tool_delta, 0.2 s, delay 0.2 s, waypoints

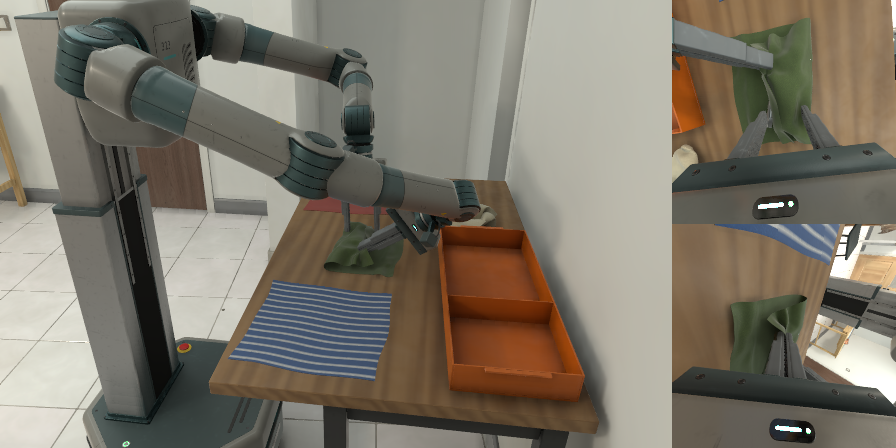R 64 590 1053, -71 61 35, -61 -79 12, 2. L 61 587 1152, 5 97 -22, -98 9 18, 62. Base. Camera 625, 0 45 89, 100 1 0

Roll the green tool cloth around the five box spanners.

R497500482509500498498 L505497475500500500500 B500500500
